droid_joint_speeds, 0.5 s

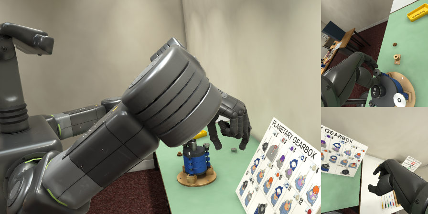R joints 143 45 -112 116 -88 102 -74, 415 -240 353, 0 0 -100, 70 -71 0, 21, tips 15 22 124, 15 72 126, 6 44 74, -10 40 66, -22 39 59. L joints 90 19 -88 37 57 -111 122, 613 340 142, 0 0 -100, 34 -94 0, 27, tips 15 -26 124, 24 -67 126, 6 -68 126, -10 -41 64, -21 -39 58. Torso joints 293. Base. Camera 1 -808 628, 40 88 -24, 89 -44 -12

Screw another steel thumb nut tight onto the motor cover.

[0.00, 0.00, 0.00, 0.00, 0.00, 0.00, 0.00, 0.78, 0.000, 0.000, 0.000, 0.000, 0.000, 0.000, 0.000, 0.000, 0.000, 0.000, 0.000, 0.000, 0.000, 0.000, 0.000, 0.00, 0.03, 0.00, 0.06, -0.01, 0.02, -0.04, 0.83, -0.002, -0.005, 0.000, 0.000, 0.013, 0.000, 0.000, 0.014, 0.000, 0.000, 0.000, 0.004, 0.000, 0.000, 0.005, 0.000, 0.000, 0.000, 0.000]
